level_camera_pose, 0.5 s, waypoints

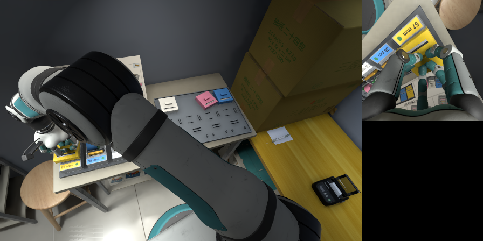R -377 709 319, 0 100 0, -29 0 96, 11, tips 0 -13 146, 22 -8 146, 8 11 146, -8 11 146, -24 -9 146. Base. Camera 815, 8 83 55, 100 -10 0
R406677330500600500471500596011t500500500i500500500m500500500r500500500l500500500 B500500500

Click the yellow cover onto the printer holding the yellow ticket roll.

R406682330499600500471500596000t500515490i478506487m495482489r506482489l523505488
